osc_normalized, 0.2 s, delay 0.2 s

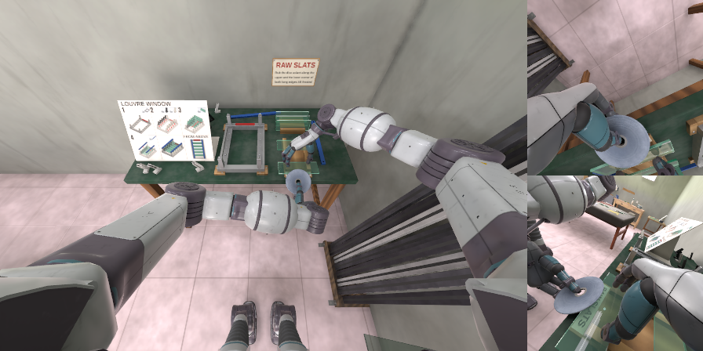R 684 -173 50, -20 1 -98, -13 99 3, 86, tips 22 6 153, 34 111 154, 8 113 154. L 566 -168 -12, 100 4 -8, 7 10 99, 1, tips 16 -39 154, 31 -61 153, 9 -60 152. Base. Head 0 54. Camera 111 -1 726, 59 0 -81, 0 -100 0

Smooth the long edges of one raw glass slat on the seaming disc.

[0.000, 0.000, 0.000, 0.000, 0.000, 0.000, -0.56, 0.000, 0.000, 0.000, 0.000, 0.000, 0.000, 0.000, 0.000, 0.000, -0.008, 0.214, 0.003, -0.007, 0.003, -0.019, 1.00, 0.012, -0.001, 0.001, 0.000, 0.000, 0.000, 0.001, 0.003, -0.009, 0.000, 0.000, 0.000, 0.000, 0.000]
